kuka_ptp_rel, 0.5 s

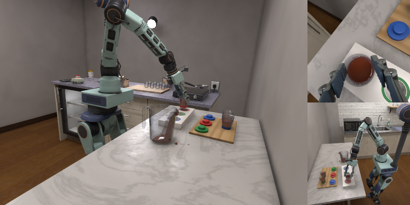R joints -131 -39 -103 131 -69 24 28, 463 192 110, 34 38 -86, 74 -67 0, 57. Torso joints 420. Base. Camera 761 -850 351, -43 87 -25, 89 45 4

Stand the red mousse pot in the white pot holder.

PTP_REL {A1 -9.29, A2 0.64, A3 -11.86, A4 -0.27, A5 -10.32, A6 -6.32, A7 9.78}
GRIP(56.0)
